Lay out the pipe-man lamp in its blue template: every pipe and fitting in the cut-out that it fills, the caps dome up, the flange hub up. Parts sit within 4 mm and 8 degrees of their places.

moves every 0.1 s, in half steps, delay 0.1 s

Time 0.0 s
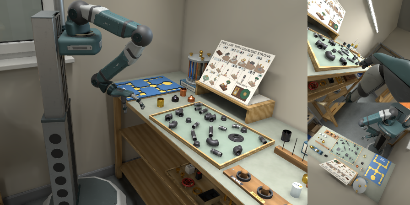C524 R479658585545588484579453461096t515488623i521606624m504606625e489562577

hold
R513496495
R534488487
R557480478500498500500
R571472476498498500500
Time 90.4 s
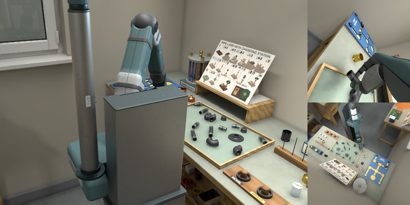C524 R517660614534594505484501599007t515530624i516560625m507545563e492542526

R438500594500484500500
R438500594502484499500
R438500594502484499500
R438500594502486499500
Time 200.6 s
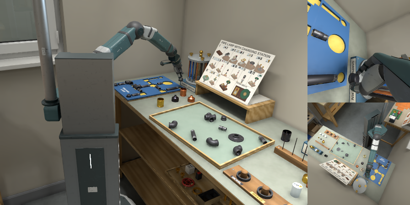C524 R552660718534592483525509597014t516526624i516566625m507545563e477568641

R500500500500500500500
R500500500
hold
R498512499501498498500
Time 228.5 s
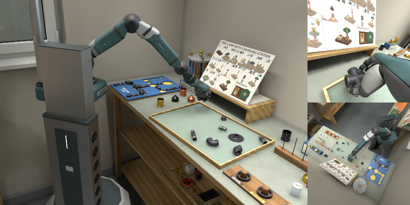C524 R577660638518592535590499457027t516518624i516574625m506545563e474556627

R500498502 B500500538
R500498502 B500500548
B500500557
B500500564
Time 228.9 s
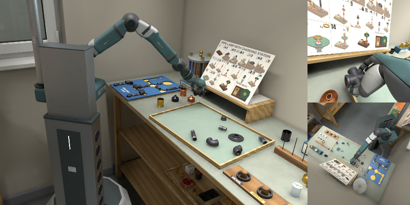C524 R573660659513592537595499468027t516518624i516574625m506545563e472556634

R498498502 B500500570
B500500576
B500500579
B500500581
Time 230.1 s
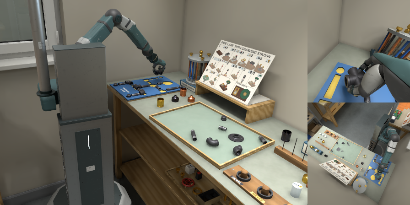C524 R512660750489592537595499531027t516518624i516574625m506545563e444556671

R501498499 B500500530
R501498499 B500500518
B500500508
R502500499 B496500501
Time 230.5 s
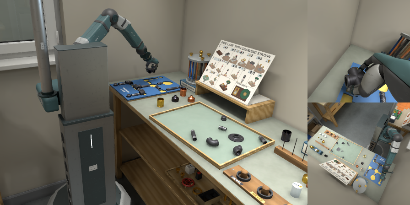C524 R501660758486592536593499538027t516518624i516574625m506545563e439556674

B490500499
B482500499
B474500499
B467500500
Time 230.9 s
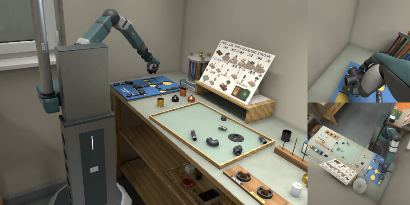C524 R504660754486592536593499538027t516518624i516574625m506545563e441556671

B460500500
B454500500
B448500499
B444500499
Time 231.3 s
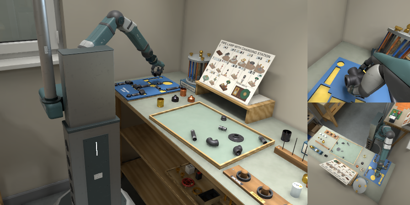C524 R512660738486592536593499538027t516518624i516574625m506545563e449556657

B439500499
B435500500
B431500500
B429500500
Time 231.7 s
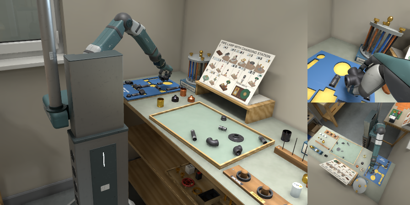C524 R526660715486592536593499538027t516518624i516574625m506545563e462556635

B427500499
B426500499
B426500499
B427500500
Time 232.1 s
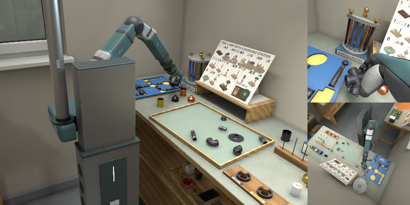C524 R542660688486592536593499537027t516518624i516574625m506545563e477556608

B429500500
B431500499
B434500499
B438500499
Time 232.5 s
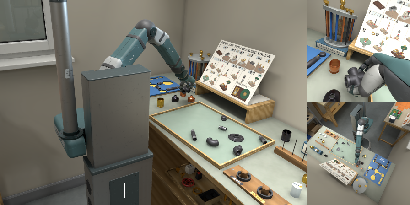C524 R557660662487592536593499537027t516518624i516574625m506545563e492556581

B443500500
R498498501 B448500500
B453500500
B459500499
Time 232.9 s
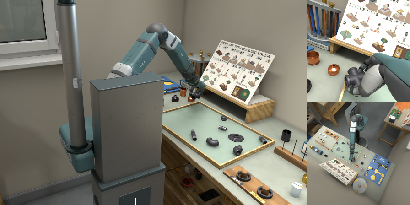C524 R568660641487592536593499537027t516518624i516574625m506545563e505556560

B466500499
B473500500
B481500500
B488500500
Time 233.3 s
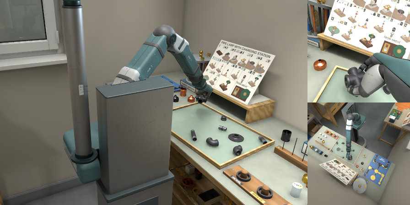C524 R575660629487592537593499537027t516518624i516574625m506545563e512556547

hold
hold
hold
hold
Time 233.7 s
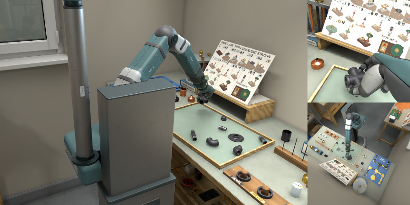C524 R576660627487592536593499537027t516518624i516574625m506545563e514556544

R502498499500500500500
hold
hold
hold
R483506486497496497500
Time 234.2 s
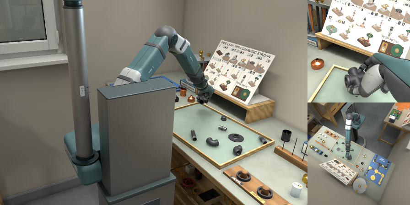C524 R576660627487592536593499537027t516518624i516574625m506545563e514556544

R468518475496492495500
R470532478497494497500
R484546487499496498500
R493550495
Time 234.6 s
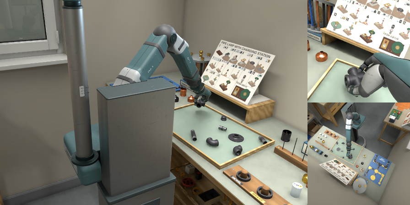C524 R572665623487593534591497541027t516518624i516574625m506545563e513555544

R497542500
R498528501500500500500
R499522498
hold
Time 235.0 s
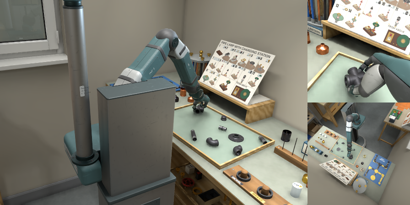C524 R571674623487593534591497541027t516518624i516574625m506545563e515560546

hold
R500498500
hold
hold
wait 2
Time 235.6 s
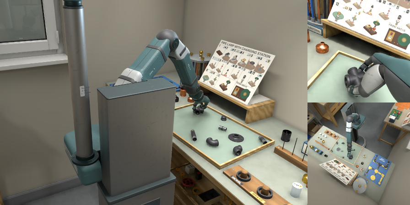C524 R571675623487593534591497541027t516518624i516574625m506545563e515561547

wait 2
R498500501t500509499i500490499
Rt500499500i500499500
Rt500498500i500502500
Rt500496500i501504500
Rt500494500i500508500m500499503
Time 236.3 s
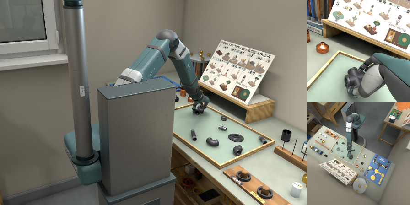C524 R571675623487593534591497541030t516515625i515576626m506545563e515561547

R499498498t500494500i500508500m500499507
Rt500497500i500504500m500498507
Rm500499507
Ri500499500m500500505
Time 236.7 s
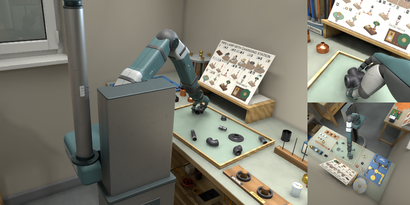C524 R571674623487593534591497541038t516510625i515584626m506543569e515561547

Rt499501500
R500486500m500501502
R500462500
R489440502499496498500
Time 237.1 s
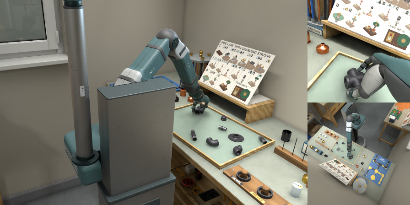C524 R571672623487593534591497541037t515511625i515583626m506544574e515560547

R467430505495490497500
R438444508490480495500
R411472513489472494500
R395492517488466492500
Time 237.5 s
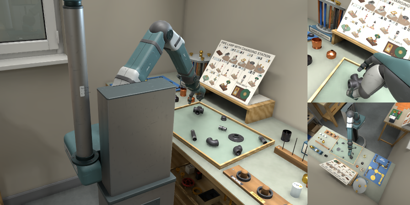C524 R562660624487595528586497551037t515511625i515583626m506544574e508551542

R391500518487464491500
R392500516488464492500
R392500516489464491500
R392500516489464491500
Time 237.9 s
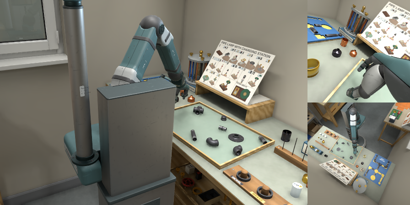C524 R540660626488598516570497571037t515511625i515583626m506544574e499547543

R395498517489464491500
R397500515491466492500
R400500515491466492500
R405500513492468491500
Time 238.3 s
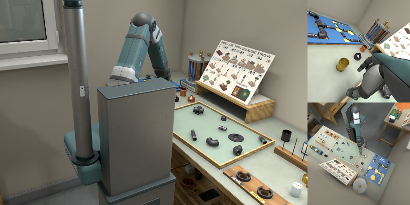C524 R519660629492599507549498587037t515511625i515583626m506544574e491544543

R415500512493470492500
R438500508496480495500
R470498505499490498500
hold
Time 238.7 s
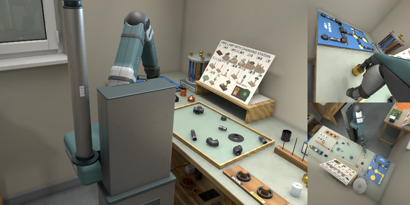C524 R504660630496600501532500595037t515511625i515583626m506544574e485543544

hold
hold
R498500501
hold
R498500501
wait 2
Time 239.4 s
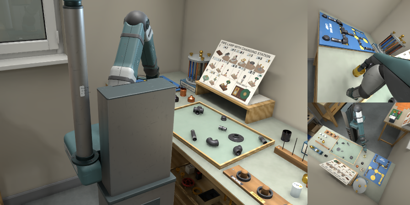C524 R504660631496600502532500595037t515511625i515583626m506544574e484543544

hold
B503500500
B511500500
B524500500
